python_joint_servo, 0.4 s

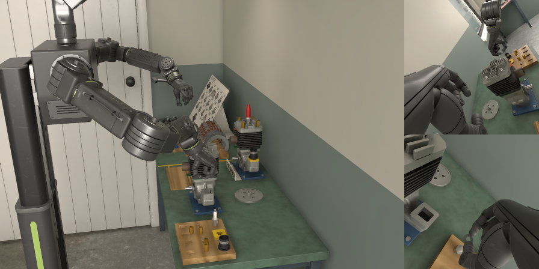R joints 62 50 -92 117 34 -70 79, 456 -160 168, -14 0 -99, 99 -1 -14, 4, tips 14 27 90, 16 50 91, 5 37 55, -8 35 48, -18 35 44. L joints 78 80 -92 114 129 -38 -61, 447 227 314, 12 -28 -95, -35 88 -31, 18, tips 14 -18 90, 14 -60 91, 5 -36 62, -8 -34 55, -18 -32 50. Torso joints 855. Base. Camera 230 -1392 776, 17 93 -34, 98 -18 -2
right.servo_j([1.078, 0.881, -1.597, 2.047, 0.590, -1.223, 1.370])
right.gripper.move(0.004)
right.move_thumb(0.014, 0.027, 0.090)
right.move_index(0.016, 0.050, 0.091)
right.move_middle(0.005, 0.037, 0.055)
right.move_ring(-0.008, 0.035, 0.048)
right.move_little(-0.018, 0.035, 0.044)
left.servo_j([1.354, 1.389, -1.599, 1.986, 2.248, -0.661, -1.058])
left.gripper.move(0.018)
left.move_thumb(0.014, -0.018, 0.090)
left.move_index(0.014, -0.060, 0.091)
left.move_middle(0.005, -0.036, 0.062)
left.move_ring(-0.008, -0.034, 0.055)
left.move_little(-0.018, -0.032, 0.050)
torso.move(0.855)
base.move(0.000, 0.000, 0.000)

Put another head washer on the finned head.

right.servo_j([1.348, 0.567, -1.687, 1.845, 0.893, -1.307, 1.413])
right.gripper.move(0.000)
right.move_thumb(0.015, 0.031, 0.088)
right.move_index(0.016, 0.046, 0.090)
right.move_ring(-0.009, 0.035, 0.048)
right.move_little(-0.018, 0.035, 0.043)
left.servo_j([1.351, 1.390, -1.600, 1.986, 2.251, -0.658, -1.064])
left.move_middle(0.005, -0.037, 0.062)
left.move_little(-0.017, -0.033, 0.050)
torso.move(0.856)
